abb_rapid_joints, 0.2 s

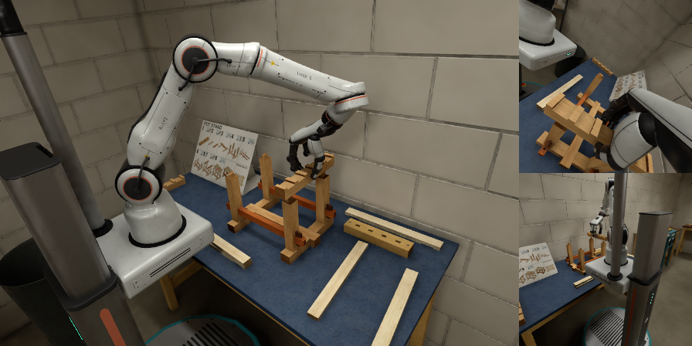R joints 38 29 88 -118 -108 79, 501 -232 298, 0 0 -100, -1 100 0, 34, tips 21 40 176, 34 94 177, 8 95 177, -15 60 80, -31 60 72. Torso joints 588. Base. Camera -236 -784 804, 61 64 -47, 68 -72 -10
MoveAbsJ [38.2,29.0,87.8,-117.5,-107.8,78.8], vmax, fine, tool0;
g_MoveTo 33.7;
Set_thumb [21.2,39.7,175.8];
Set_index [33.5,94.5,177.5];
Set_middle [8.5,94.8,176.9];
Set_ring [-14.6,60.1,79.8];
Set_little [-31.3,59.7,72.4];
Set_torso [588.4];
Set_base [0.0,0.0,0.0];

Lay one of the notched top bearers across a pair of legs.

MoveAbsJ [38.2,29.0,88.0,-117.5,-107.5,78.4], vmax, fine, tool0;
g_MoveTo 19.0;
Set_thumb [24.4,73.1,164.5];
Set_index [31.5,77.2,172.5];
Set_middle [7.8,78.6,170.9];
Set_ring [-14.9,60.5,79.7];
Set_little [-30.7,59.7,72.2];
Set_base [0.2,-0.2,0.0];
